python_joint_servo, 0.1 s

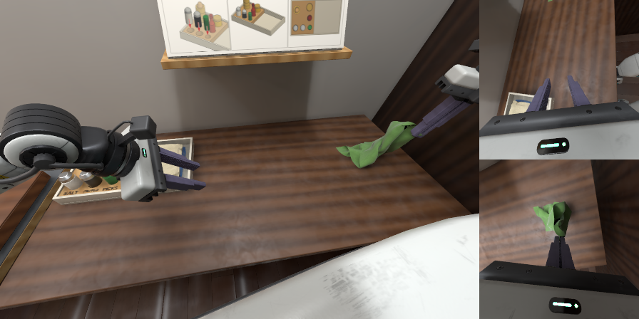R joints 116 93 -100 75 91 -101 18, 347 -643 979, 11 9 -99, -57 -81 -14, 2. L joints 72 39 -68 123 -103 70 -10, 414 -5 959, 20 -56 -80, -98 -6 -20, 45. Torso joints 335. Base. Head -19 49. Camera 144 -25 1302, 62 -21 -75, -32 -95 0
right.servo_j([2.033, 1.631, -1.745, 1.306, 1.590, -1.767, 0.307])
right.gripper.move(0.002)
left.servo_j([1.250, 0.680, -1.192, 2.140, -1.799, 1.214, -0.179])
left.gripper.move(0.045)
torso.move(0.335)
base.move(0.000, 0.000, 0.000)
head.move(-0.328, 0.850)

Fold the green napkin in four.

right.servo_j([2.057, 1.627, -1.695, 1.320, 1.657, -1.823, 0.456])
right.gripper.move(0.000)
left.servo_j([1.207, 0.693, -1.183, 2.174, -1.841, 1.155, -0.131])
head.move(-0.327, 0.850)
